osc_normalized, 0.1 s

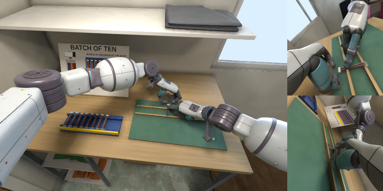R 659 -217 20, 45 -5 -89, 59 77 25, 0, tips 44 96 117, 40 136 150, 8 49 80. L 742 -151 15, -13 -7 -99, -7 100 -6, 9, tips 24 -37 133, 26 -79 136, 9 -54 93. Base. Head 0 46. Camera 200 0 631, 70 0 -71, 0 -100 0

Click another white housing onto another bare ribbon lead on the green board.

[0.000, 0.000, 0.000, 0.000, 0.000, 0.000, 1.00, 0.000, 0.000, 0.000, -0.006, 0.000, 0.000, 0.000, 0.000, 0.000, 0.000, 0.000, 0.000, 0.000, 0.000, 0.000, 0.83, 0.000, 0.000, 0.000, 0.000, 0.000, 0.000, 0.000, 0.000, 0.000, 0.000, 0.000, 0.000, 0.000, 0.000]
